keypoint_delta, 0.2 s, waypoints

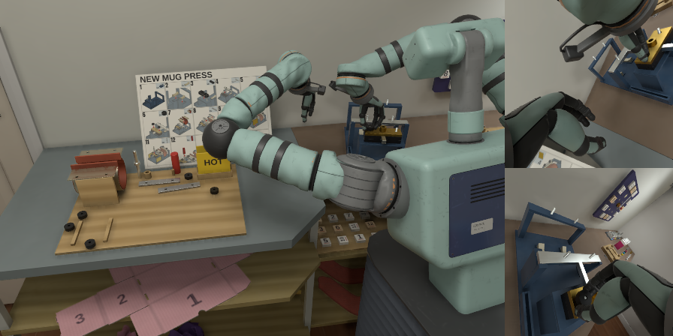R 337 555 1080, 0 100 0, 91 0 42, 22, tips 9 21 104, 14 57 107, 3 55 107. L 145 515 1076, 0 100 0, -39 0 -92, 29, tips 13 -19 105, 18 -60 105, 3 -60 105. Base. Camera 688, -2 54 84, 100 3 0

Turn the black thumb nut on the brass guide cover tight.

R499500500491500496509500505t501494500i500507498m501507498 L500500500498500496502500504t499500500i500500500m500501500 B500500500
